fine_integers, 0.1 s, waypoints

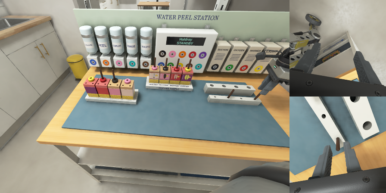R 307 -646 96, 0 0 -100, 74 -67 0, 24. L 201 418 254, 0 0 -100, 95 33 0, 64. Base. Head -20 45. Camera 116 -28 444, 67 -24 -71, -34 -94 0
30735,-64649,9641,-28717,-12698,-5,2353,20107,41834,25432,18224,25561,-47,6443,0,0,0,-3492,7838

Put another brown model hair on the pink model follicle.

30735,-64649,7641,-28749,-12708,22,2353,20108,41833,25436,18332,25509,-7,6443,2,2,-2,-3471,7838
